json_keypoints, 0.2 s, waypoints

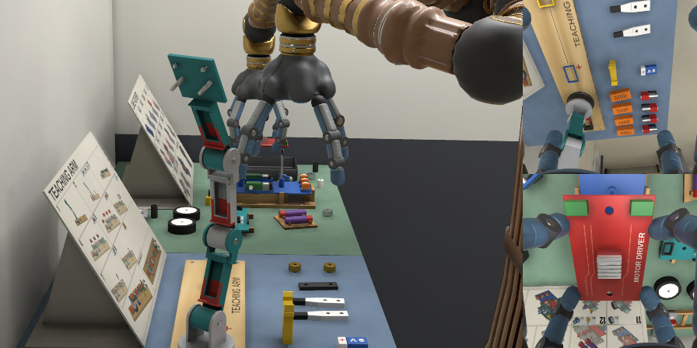R 557 -354 160, 0 -1 -100, 67 74 -1, 111, tips 0 -67 179, 64 2 179, 3 64 179, -64 -2 179. L 479 333 287, 0 0 -100, -78 -63 0, 195, tips 0 110 179, 110 0 179, 0 -110 179, -110 0 179. Base. Camera 506 1751 652, 2 -96 -27, -100 -2 2
{"right": {"points": [557.7, -352.4, 279.8, 513.1, -402.5, 160.6, 601.1, -305.2, 159.0], "thumb": [0.0, -67.2, 178.8], "index": [63.6, 2.2, 178.5], "middle": [2.6, 63.7, 178.6], "ring": [-64.4, -2.2, 179.0]}, "left": {"points": [479.1, 333.4, 406.9, 395.5, 265.3, 287.0, 563.4, 400.3, 286.8], "thumb": [0.0, 109.8, 178.8], "index": [109.8, 0.0, 178.8], "middle": [0.0, -109.8, 178.8], "ring": [-109.8, 0.0, 178.8]}, "base": [0.0, 0.0, 0.000]}

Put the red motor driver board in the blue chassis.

{"right": {"points": [557.2, -352.2, 278.5, 517.8, -396.5, 159.2, 595.4, -310.6, 157.9], "thumb": [0.0, -58.1, 177.7], "index": [52.6, -7.9, 176.6], "middle": [-7.5, 52.5, 176.6], "ring": [-51.3, 7.6, 176.9]}, "left": {"points": [479.2, 333.5, 406.7, 395.7, 265.4, 286.8, 563.6, 400.4, 286.7]}, "base": [0.0, 0.2, 0.000]}
